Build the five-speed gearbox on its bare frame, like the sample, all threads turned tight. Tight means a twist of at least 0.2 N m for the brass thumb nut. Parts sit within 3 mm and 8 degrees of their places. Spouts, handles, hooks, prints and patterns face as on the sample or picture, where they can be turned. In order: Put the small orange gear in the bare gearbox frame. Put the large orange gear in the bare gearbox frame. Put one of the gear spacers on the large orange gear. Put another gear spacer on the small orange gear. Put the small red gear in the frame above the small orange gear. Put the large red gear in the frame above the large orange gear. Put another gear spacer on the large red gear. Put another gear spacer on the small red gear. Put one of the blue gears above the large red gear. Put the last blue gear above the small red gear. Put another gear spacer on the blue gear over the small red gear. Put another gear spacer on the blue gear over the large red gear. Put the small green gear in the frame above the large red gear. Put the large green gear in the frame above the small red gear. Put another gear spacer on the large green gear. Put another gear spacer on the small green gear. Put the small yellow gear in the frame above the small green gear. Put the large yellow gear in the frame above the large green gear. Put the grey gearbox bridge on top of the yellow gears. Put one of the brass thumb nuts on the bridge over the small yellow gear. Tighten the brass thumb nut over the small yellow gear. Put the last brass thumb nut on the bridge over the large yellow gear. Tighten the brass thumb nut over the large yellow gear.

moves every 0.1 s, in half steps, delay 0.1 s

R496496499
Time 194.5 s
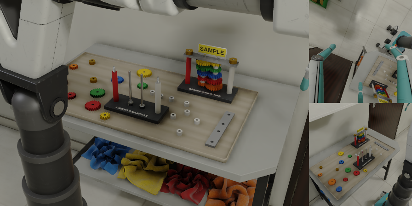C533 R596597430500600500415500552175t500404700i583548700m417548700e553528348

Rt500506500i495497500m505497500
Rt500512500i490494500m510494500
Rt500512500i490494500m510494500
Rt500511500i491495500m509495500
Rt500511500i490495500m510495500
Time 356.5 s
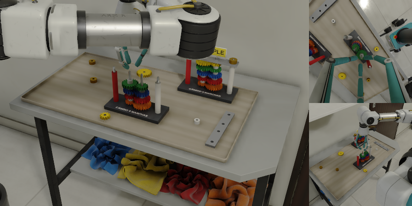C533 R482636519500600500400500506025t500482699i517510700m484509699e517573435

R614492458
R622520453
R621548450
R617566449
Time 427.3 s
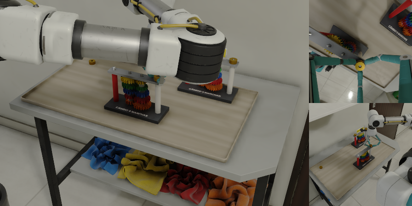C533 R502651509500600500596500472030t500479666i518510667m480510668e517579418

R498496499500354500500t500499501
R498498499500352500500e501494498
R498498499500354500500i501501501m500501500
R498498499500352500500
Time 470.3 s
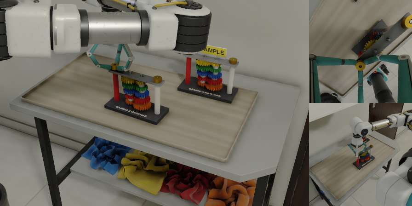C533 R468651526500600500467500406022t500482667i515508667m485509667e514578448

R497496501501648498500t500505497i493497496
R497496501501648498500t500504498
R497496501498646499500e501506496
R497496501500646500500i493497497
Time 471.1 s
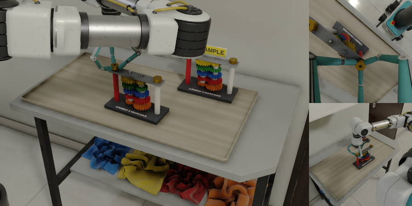C533 R467651527500600500409500541022t500482667i515508667m485509667e514580448

R498496499500646500500
R498496499498648499500t500503499m504496497
R498496499500648500500
R498496499500648500500e499506497
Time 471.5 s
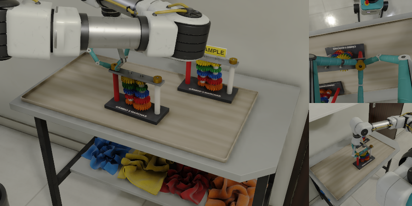C533 R467651526500600500468500595022t500482667i515508667m485509667e514582448

R498496499500646500500
R498496499500646500500
R498496499500648500500
R498496499500648500500t500504498i495498497e499508496
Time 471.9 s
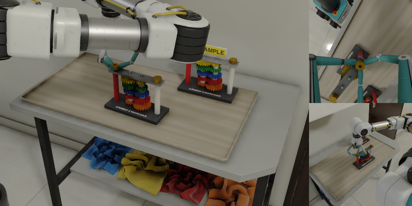C533 R467651527500600500548500588022t500482667i515508667m485509667e514583448

R498496499500648500500
R498496499500646500500
R496496499500646500500
R496496499500648500500e499508497
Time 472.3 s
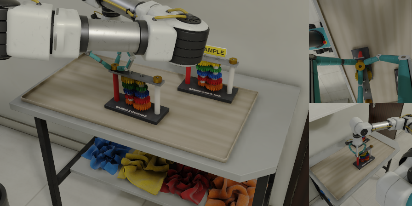C533 R468651527500600500597500524022t500482667i515508667m485509667e513585448

R496496499501640498500
R496496499501602498500
hold
R498496499500522500500t500503498i495499498
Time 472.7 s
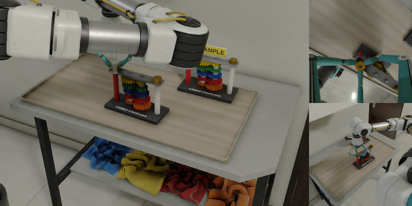C533 R468651527500600500589500455022t500482667i515508667m485509667e513587448

Rt500502499i496499498m503497498
hold
Rm504497498
Rt500503498m505497497
Rt500502499m504498498
Rt500501500i499500500m501499500
R496496499500492500500t500499500i501500500m499500500
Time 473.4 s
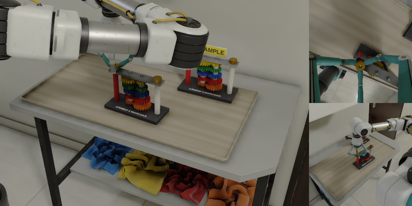C533 R468651527500600500587500450023t500482667i515509667m484509667e513587447

R496494499500454500500t500499500i501501500
R496494499500410500500t500498500i502501500m498501500
R498494499500376500500t500497500i502501500m498501500e503488499
R498496499500362500500i502501500m498502500
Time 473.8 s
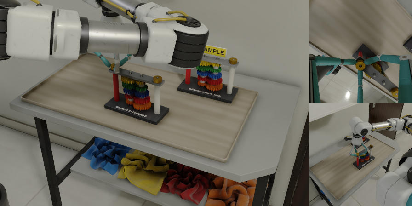C533 R467651527500600500598500478027t500480667i517510667m482509667e513586448

R498496499500356500500i502501500
R496498499500354500500m499501500
R496498499500354500500i501501500e503486497
R497498501500354500500
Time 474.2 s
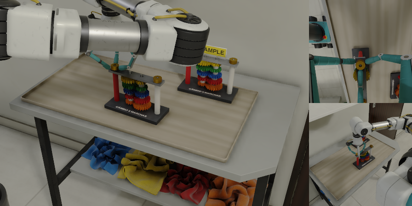C533 R467651526500600500583500555031t500478667i519511667m481511668e514585448

R497498501500352500500t500499500
R498498499500352500500
R498498499500352500500
R498498499500354500500e503488497
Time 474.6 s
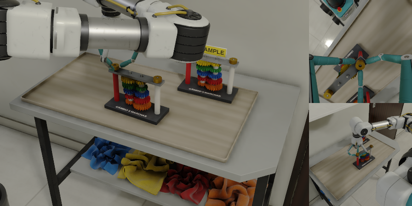C533 R467651527500600500516500599032t500477667i519511667m481511668e514583448

R498496499500354500500
R498496499500354500500
R496498499500352500500
R496498499500352500500e501490496
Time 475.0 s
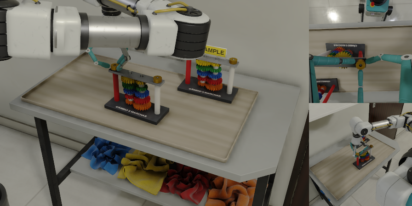C533 R468650527500600500438500579032t500477667i519511667m481511668e514581448

R496498499500352500500
R498496499500354500500
R498498499500354500500
R498498499500354500500e503488497
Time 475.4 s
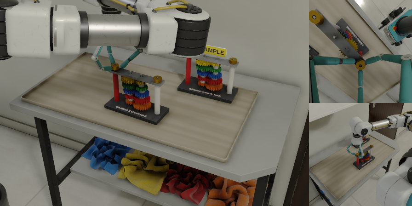C533 R468650526500600500400500507032t500477667i519511667m481511668e514580448

R496498501500352500500
R496498501500352500500
R496496501500352500500
R498498499500354500500
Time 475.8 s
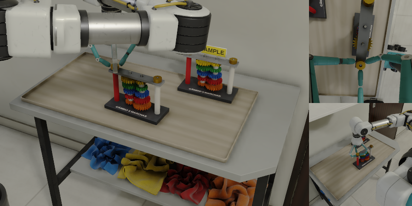C533 R467651527500600500427500431032t500477667i519511667m481511668e514578448

R498498499500354500500e502492494
R498498499500354500500
R498500499500354500500
R498500499500360500500
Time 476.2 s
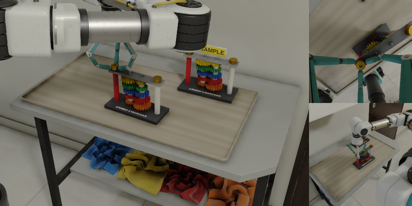C533 R467651527500600499501499400032t500477667i519511667m481511668e514577448

R498500499500398500500
hold
hold
hold
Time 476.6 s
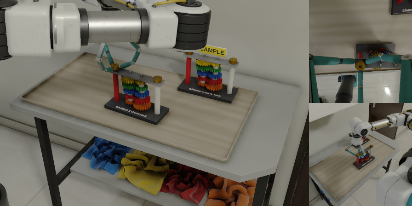C533 R468651527500600500552499414032t500477667i519511667m481511668e514577448

hold
hold
Rt500505500i496497500m504497500
hold
Rt500505500
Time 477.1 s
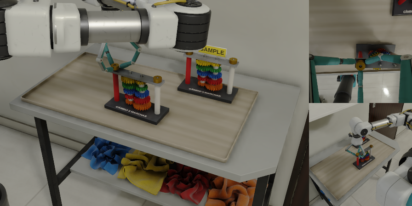C533 R468651527500600500553499415027t500480667i517510667m482510668e514577448

R496498499500508500500t500501499i498499499m503499499
R498498499502546501500t500503498i495497497m506497497e502498494
R498498499502590501500t500504497i494497496m506497496
R498496499500622500500t500505498i493497497m506496497
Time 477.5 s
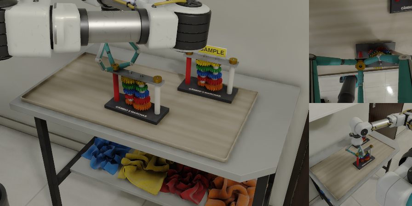C533 R468651526500600500542500409023t500482667i516508667m485509667e514577448

R497496501500638500500
R497496501500644500500m506496497e498508499
R496496499501646498500
R496498499500648500500m506495497
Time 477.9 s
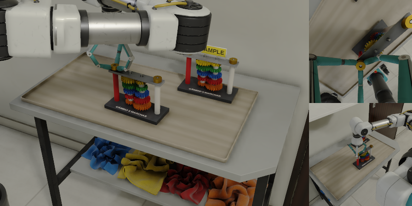C533 R468651527500600500467500406022t500483667i515509667m485509667e515578448

R496498499500648500500e498506499
R498498499500648500500
R498498499500646500500
R497498501500646500500t500503498i494498497m505496497
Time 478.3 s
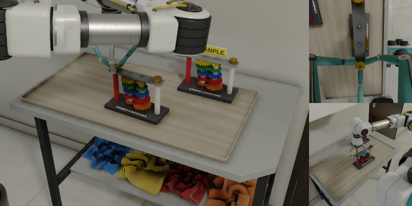C533 R468651526500600500408500460022t500483667i515508667m485509667e514579448

R497498501500648500500i495498498e501506498
R497498501500648500500t500503499m504497498
R498496499500648500500i494498498m505496498
R498496499500646500500t500504498i493498497m505496497
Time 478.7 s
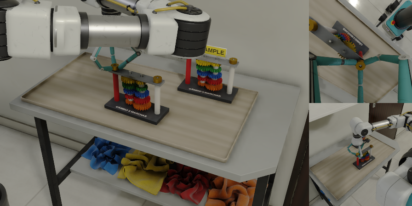C533 R467651527500600501409500541022t500482667i516508667m485509667e514580448

R498498499500646500500
R498498499500648500500i494498497e499508497
R498498499500648500500
R498498499500648500500m504497498
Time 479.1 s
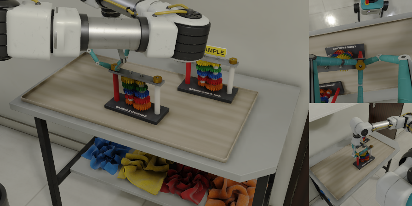C533 R467651527500600501468500595022t500483667i515508667m485508667e514582448

R498498499500646500500
R498498499500646500500e499508497
R498498499500648500500
R498498499500648500500
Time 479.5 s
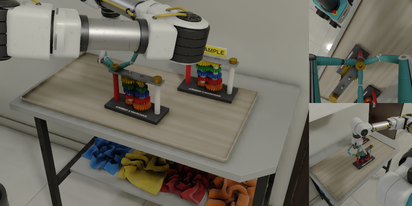C533 R468651527500600500548500588022t500482667i515508667m485508667e514584448

R498498499500648500500
R498498499500648500500m505496497e499508496
R498498499500646500500
R498496499500646500500
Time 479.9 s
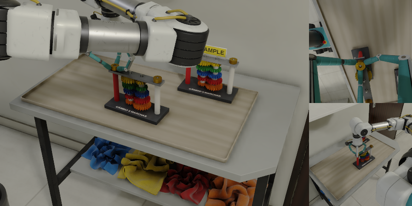C533 R468651527500600500597500523022t500482667i515508667m485508667e513586448

R498498499500640500500
R498498499500602500500
hold
hold
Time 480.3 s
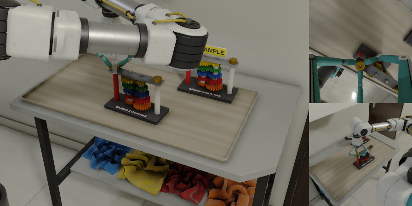C533 R468651526500600500589500455022t500482667i515508667m484508667e513587448

hold
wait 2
Rt500502499i497499499m503498499
R496496499500494500500t500499500i499500500m501500500
R496496499502456501500i501500500m499500500
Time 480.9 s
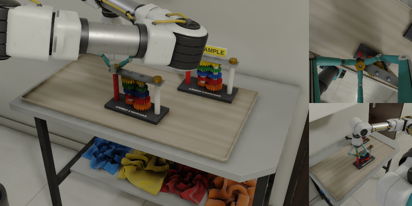C533 R468651526500600500587500451022t500482667i515508667m484508667e513588448

R496496499502410501500t500498500i501501500m499501500e504486495
R498496499501376498500t500498500i502501500m498501500
R498496499501360498500t500497500i502501500m498502500
R497496501500356500500i502501500
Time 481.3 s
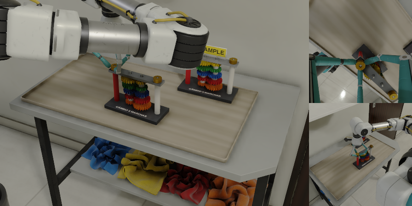C533 R468651526500600500599500487027t500480667i517510667m483509668e513586447

R497496501500354500500i502501500m498501500
R498498499500354500500m499501500e503486497
R496498499500354500500
R496498499500354500500t500499501
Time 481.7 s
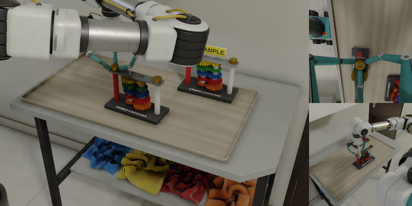C533 R468651527500600500577500563031t500478667i519511667m480511668e514585448

R498496499500352500500
R498498499500352500500
R498498499501352498500e503486497
R496498499501354498500
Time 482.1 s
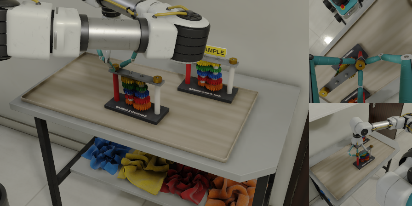C533 R468651527500600500506500600032t500477668i519511667m480511668e514583447

R496496499501354498500
R498496499498354499500
R498498499498354499500
R497498501500352500500e501490498
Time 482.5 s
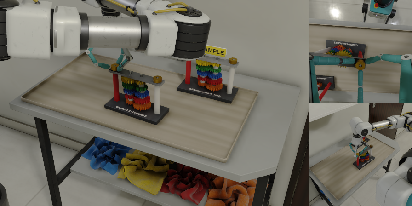C533 R467651526500600501431500572032t500477668i519511667m480511668e514581448

R496498499500352500500
R498496499500352500500
R496498499500354500500
R498498499500354500500e504488495
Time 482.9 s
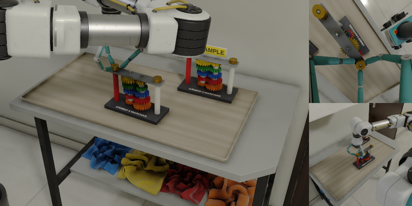C533 R467651526500600500400500497032t500477668i519511667m480511668e514580448

R496498499500354500500
R498498499501354498500
R498498499501354498500
R498498499500352500500
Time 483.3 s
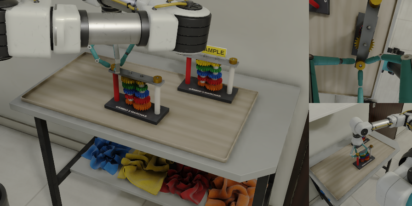C533 R467651526500600500434500425032t500477668i519511667m480511668e514578448

R496498499500352500500e501492496
R496500499500352500500
R498500499500362500500
R497500501500400500500
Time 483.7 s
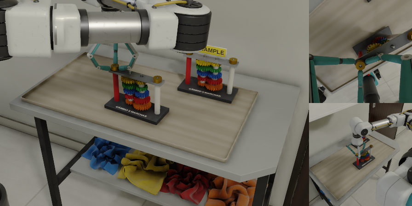C533 R467651526500600500511500401032t500477668i519511667m480511668e515577448

R497498501500444500500
hold
hold
hold
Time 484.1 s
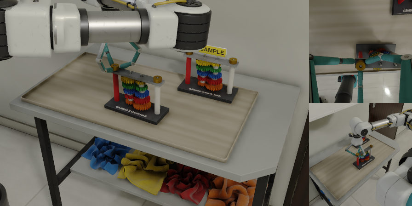C533 R467651527500600500552500415032t500477668i519511667m480511668e515577448

hold
Rt500505500i496498500m505498500
hold
Rt500501500i499500500m501499500
R498498499500508500500t500502498i497498498m503498498
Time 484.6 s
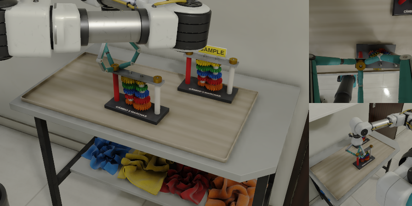C533 R467651527500600500553500415025t500481668i517510667m484510668e515577448

R498498499500546500500t500505497i494496497m506496496
R498498499500590500500t500506496i493496496m508496495e502502494
R498498499500624500500t500504498i494497497m506496497
R498498499500638500500
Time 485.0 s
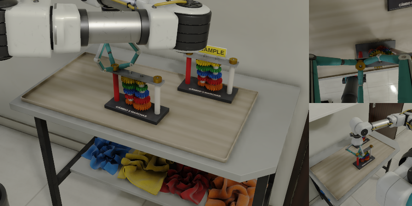C533 R468651527500600500534500406022t500483666i515508666m485509667e515577448

R498496499500644500500
R496496499500646500500t500505498i493497497m507496497e499506496
R496498499500648500500i492497496m508495496
R498498499500648500500t500506497
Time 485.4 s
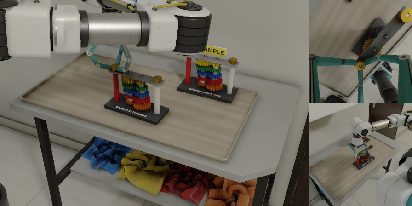C533 R468651527500600500457500410022t500483666i515508666m485509667e515579448

R498498499500648500500
R498498499500646500500e501504496
R497498501498646499500t500505498
R497496501498646499500
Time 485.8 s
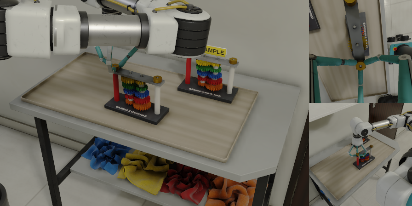C533 R468652527500600501404500471022t500483666i515508666m485509667e514580447

R497498501500648500500
R497498501500648500500
R498498499500648500500
R498498499500648500500m507496496e499508497
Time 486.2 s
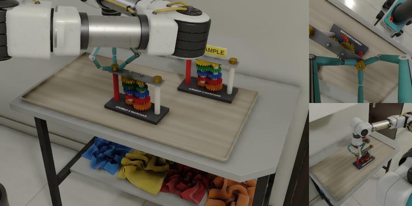C533 R468652526500600500414500550022t500483666i515508666m485509667e514581448

R498498499500648500500t500504498
R498498499500646500500m506496497
R497498501500646500500
R497498501500646500500e499508497
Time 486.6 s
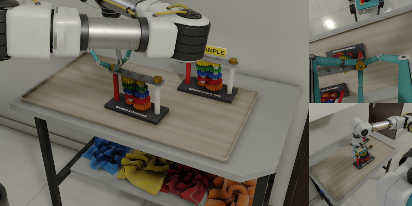C533 R468652526500600501479499598022t500483666i515508666m485509667e514583447

R498498499500648500500
R498498499500648500500t500506497m507496496
R498498499500648500500
R498498499500648500500e499510496
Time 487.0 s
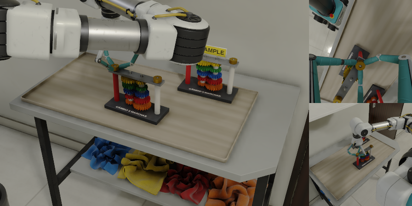C533 R468652527500600500557500582022t500483666i515508666m485508667e514584448

R498498499500648500500
R498498499500646500500
R498498499500646500500
R498498499500640500500i492497496m508496496e499510496
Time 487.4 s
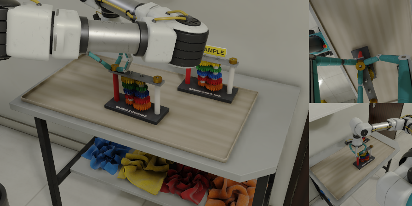C533 R468652527500600500599500513022t500483666i515508666m485508667e513586448

R498498499500602500500
hold
R498496499500522500500
hold
